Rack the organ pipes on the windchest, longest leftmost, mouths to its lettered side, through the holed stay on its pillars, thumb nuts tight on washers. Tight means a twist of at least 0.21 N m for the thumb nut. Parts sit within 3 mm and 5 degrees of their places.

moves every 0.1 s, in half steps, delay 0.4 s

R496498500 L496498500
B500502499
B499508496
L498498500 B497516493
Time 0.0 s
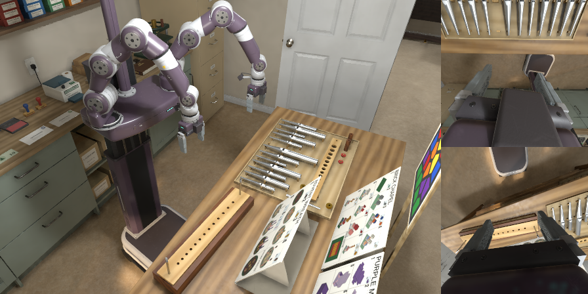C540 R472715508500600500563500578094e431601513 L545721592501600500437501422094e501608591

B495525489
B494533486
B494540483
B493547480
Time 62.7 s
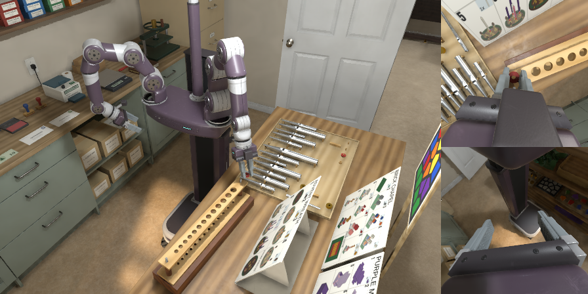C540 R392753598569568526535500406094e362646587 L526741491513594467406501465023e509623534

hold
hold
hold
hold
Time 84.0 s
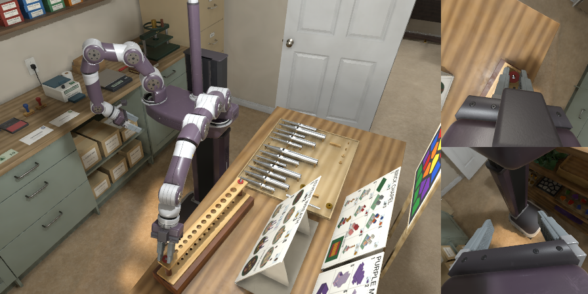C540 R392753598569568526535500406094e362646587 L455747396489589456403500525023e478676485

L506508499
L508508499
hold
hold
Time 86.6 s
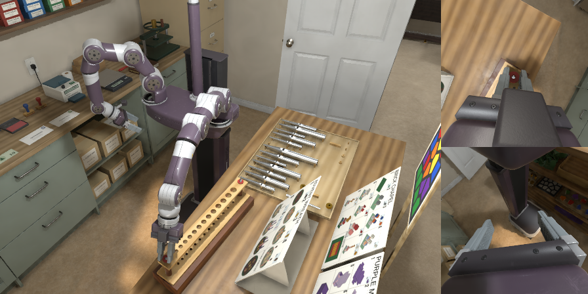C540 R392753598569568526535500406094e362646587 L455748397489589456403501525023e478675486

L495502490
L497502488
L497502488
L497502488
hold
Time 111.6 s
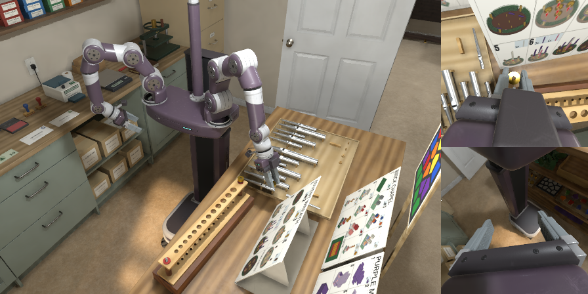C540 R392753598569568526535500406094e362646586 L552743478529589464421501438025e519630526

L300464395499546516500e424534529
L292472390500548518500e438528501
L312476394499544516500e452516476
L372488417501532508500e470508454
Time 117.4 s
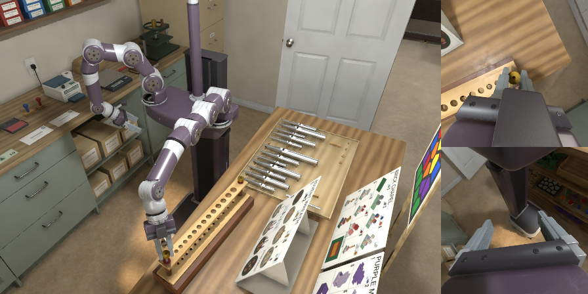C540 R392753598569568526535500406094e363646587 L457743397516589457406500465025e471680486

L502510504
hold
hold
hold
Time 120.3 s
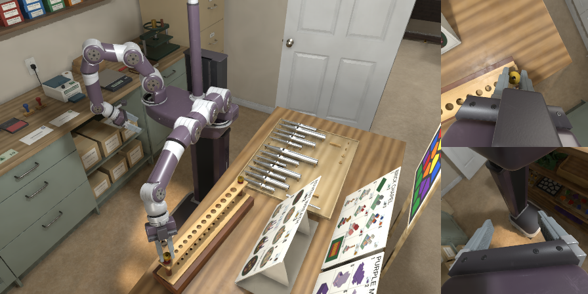C540 R392753598569568526535500406094e363646587 L457746398516588455406499465025e471678486

hold
hold
hold
L498510502
L496510500
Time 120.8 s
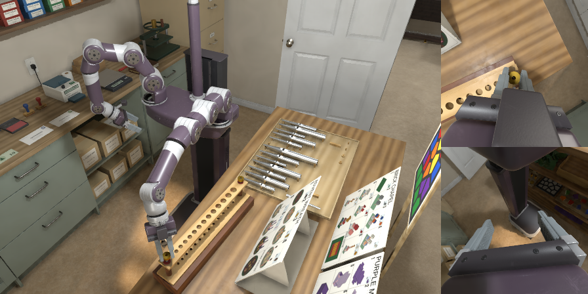C540 R392753598569568526535500406094e363646587 L457746398516588456406500465025e471679487

hold
hold
hold
L502510498
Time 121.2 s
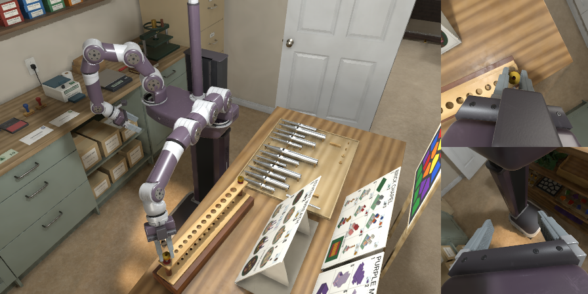C540 R392753598569568526535500406094e363646587 L456746398517588456406500465025e470680486

L502510496
L504510496
hold
hold
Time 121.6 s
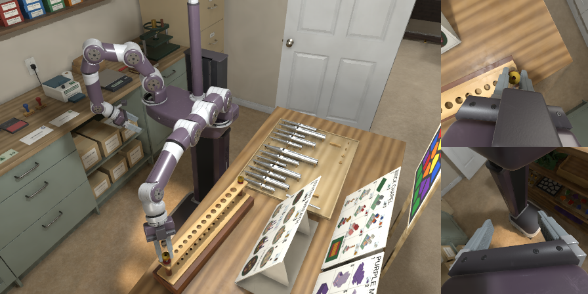C540 R392753598569568526535500406094e362646587 L456746398517588456406500465025e470682486

hold
hold
L502498500
hold
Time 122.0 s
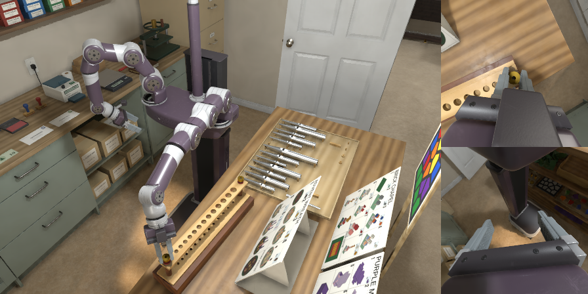C540 R392753598569568526535500406094e363646587 L456748397516589457406501465025e470685486

hold
L502500500
L502502502500500500516
L502504502
hold
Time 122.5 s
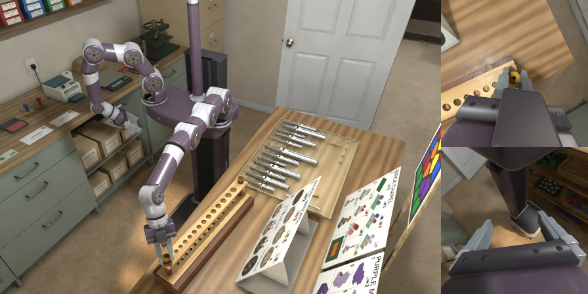C540 R392753598569568526535500406094e363646587 L456748397516589457406500465025e470684486

L502498502
hold
hold
hold
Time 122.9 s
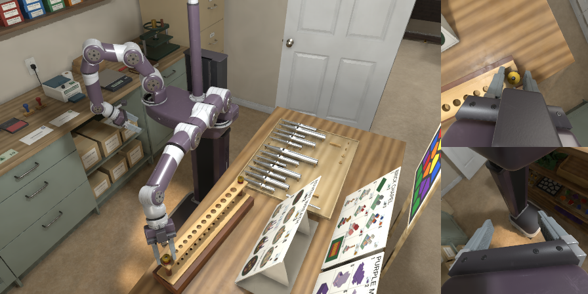C540 R392753598569568526535500406094e363646587 L456749397516589457406500465041e470685486

L502482502
L502462500496502500500
L501438492485502491500
L498426482472500482500
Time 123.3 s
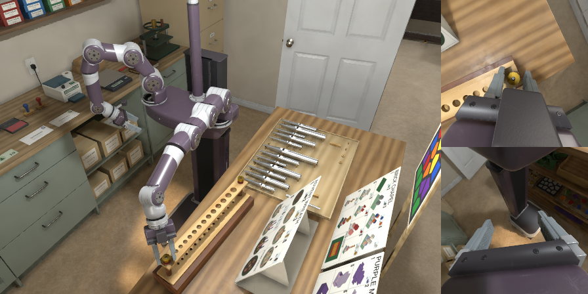C540 R392753598569568526535500406094e363646587 L456748397516589457406500465041e470685486

L484418473460502477500
L465420471452508476500
L440420475450518482500
L418422483451524490500
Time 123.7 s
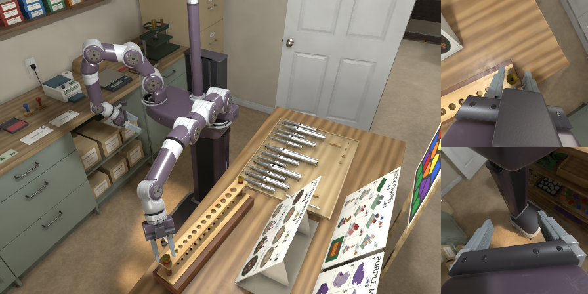C540 R392753598569568526535500406094e363646587 L456738395521583448406502466041e469676488

L401430496458530498500
L392442509466534503500
L390454524474538506500
L388466534483540510500
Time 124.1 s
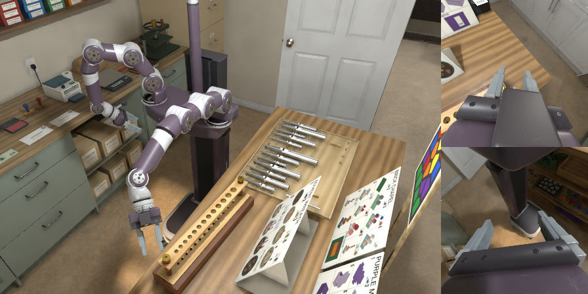C540 R392753598569568526535500406094e363646587 L445721389523558422403504474041e462668493

L390478546491540511500
L396490555497538510500
L403504567505536508500
L410516578512536505500
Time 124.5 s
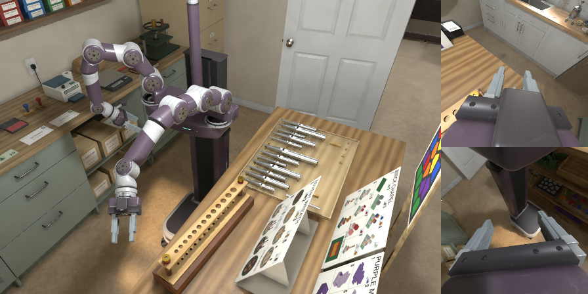C540 R392753598569568526535500406094e363646587 L422712393499541409400498500041e458662499

L419526585518534500500
L428530591520532498500
L434532596522532496500
L441532601522530496500
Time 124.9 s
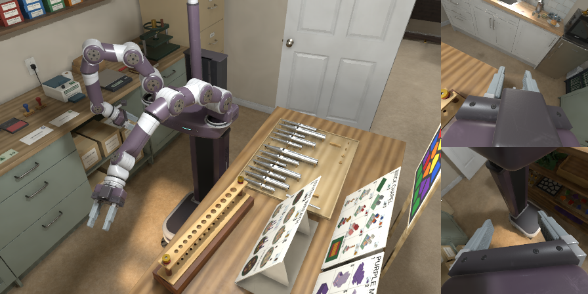C540 R392753598569568526535500406094e363646587 L401712406474542413404492525041e455658506

L445530605522532496500
L449528607520532496500
L455524608520532494500
L457522610520532494500
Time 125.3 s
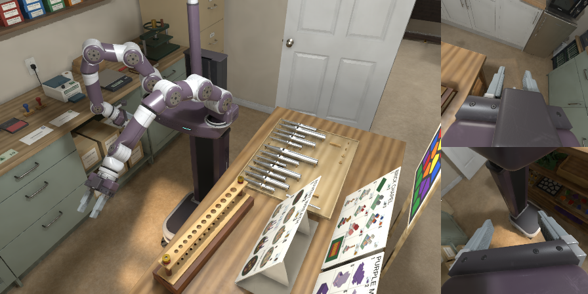C540 R392753598569568526535500406094e363646587 L386719425457555428411489545041e452653511

L462522614520534494500
L466520615520534494500
L470516617520534496500
L474514617520532496500
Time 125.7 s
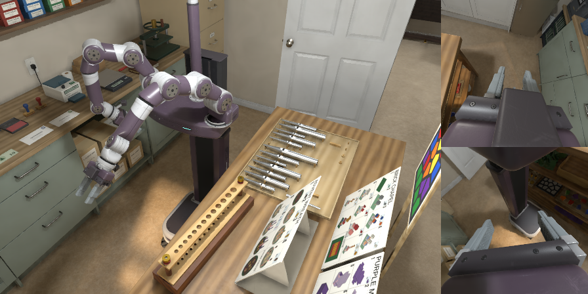C540 R392753598569568526535500406094e363646587 L376723445447564445421486560041e450649516

L484514620519532492500
L494520621521532488500
L508522620523530482500
L524526616522528476500
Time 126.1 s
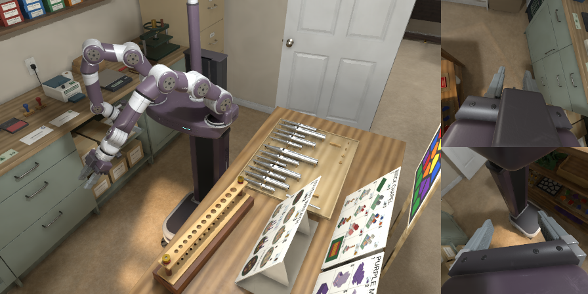C540 R392753598569568526535500406094e363646587 L368727471438573470438479576041e448644522

L540530611519526468500
L555532606515526463500
L572528594510522455500
L587526581504520449500
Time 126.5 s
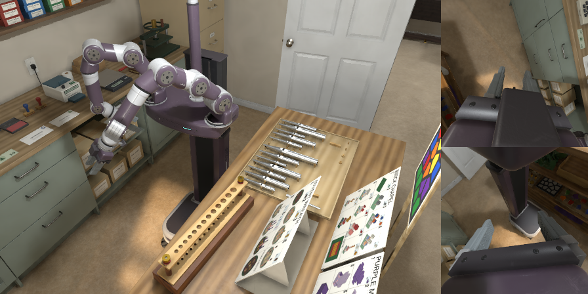C540 R392753598569568526535500406094e363646587 L368731493442581491451474583041e447641526

L593520558496516448500
L589514536488514451500
L568504518487510463500
L545500506490506475500
